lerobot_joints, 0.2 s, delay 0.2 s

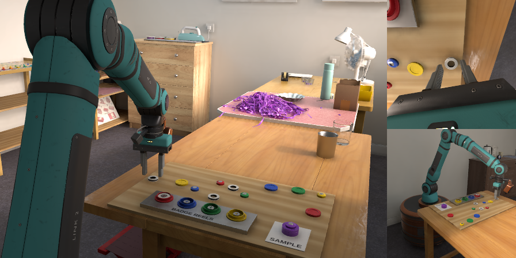R joints -5 19 99 0 61 5, 805 67 37, 0 0 -100, 0 100 0, 42. Camera -244 -292 508, 94 21 -29, 22 -97 3
{"j1.pos": -5.2, "j2.pos": 19.4, "j3.pos": 99.0, "j4.pos": -0.1, "j5.pos": 61.4, "j6.pos": 5.2, "grip.pos": 38}

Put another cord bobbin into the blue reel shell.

{"j1.pos": -5.1, "j2.pos": 19.8, "j3.pos": 99.7, "j4.pos": -0.1, "j5.pos": 60.3, "j6.pos": 5.1, "grip.pos": 38}
